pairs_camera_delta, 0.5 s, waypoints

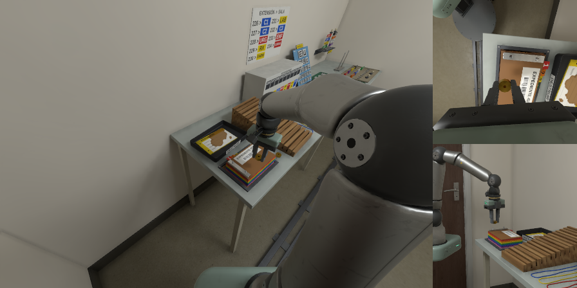R 166 49 634, 0 74 67, -80 -40 45, 25. Base. Head 0 42. Camera 588, 0 -74 -67

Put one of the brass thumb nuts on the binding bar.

position x=-48 y=+26 z=-21 rotation rx=+0.0 ry=-14.4 rz=-12.7 grip=-25 | base forward=+0 left=+0 turn_left=+0.0
